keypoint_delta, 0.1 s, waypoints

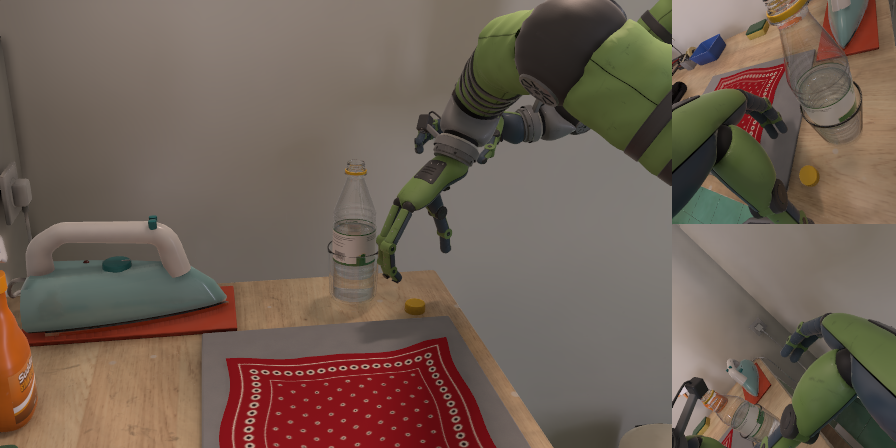R 194 347 1183, -64 26 -73, -75 0 66, 105, tips 15 -19 143, 23 101 143, 6 101 144. L 129 457 997, 4 100 4, 72 -5 69, 104, tips 15 19 143, 23 -100 143, 6 -100 144. Camera 543, 0 38 93, 100 -1 0

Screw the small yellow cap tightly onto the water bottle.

R500499499503501498496501504t500500500m500501500 L500508500488501489511499510t500492501i500512500m500511500
